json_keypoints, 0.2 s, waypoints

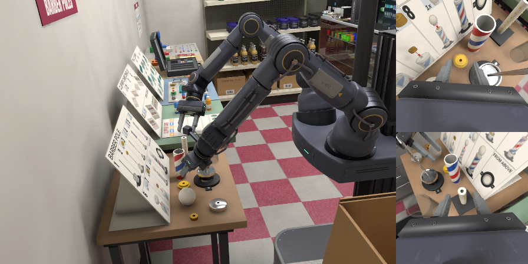R 613 -124 937, 33 65 -68, 89 -45 0, 50. L 623 105 883, 41 -48 -78, -75 -66 1, 45. Base. Camera 628 1132 1504, -4 -91 -42, -99 9 -8
{"right": {"points": [573.7, -202.1, 1018.9, 582.4, -108.0, 937.2, 644.5, -139.3, 937.3]}, "left": {"points": [573.1, 161.7, 976.3, 598.5, 82.9, 883.5, 647.2, 126.2, 883.0]}, "base": [0.0, 0.0, 0.000]}

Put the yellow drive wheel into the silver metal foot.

{"right": {"points": [573.6, -202.0, 1018.8, 582.3, -107.9, 937.2, 644.4, -139.2, 937.3]}, "left": {"points": [575.5, 163.6, 955.6, 601.4, 84.0, 863.6, 650.5, 126.9, 863.5]}}
